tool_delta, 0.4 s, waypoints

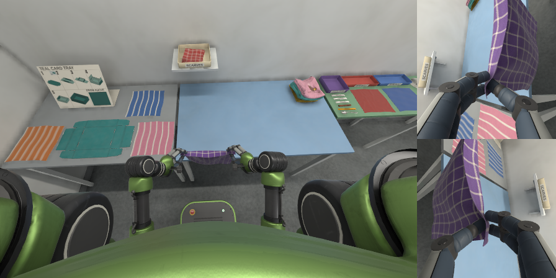R 108 661 291, -53 49 69, -2 -82 57, 0, tips 0 -6 143, 12 6 145, -12 7 145. L -124 661 279, 49 49 72, 2 82 -57, 0, tips 0 7 147, 12 -4 147, -12 -5 148. Base. Camera 1673, 0 88 48, 100 0 0

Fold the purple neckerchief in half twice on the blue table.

R501501499500500500501t500501499i500498499m500500500 L501499498t500490496i500506497m500508497 B500500500
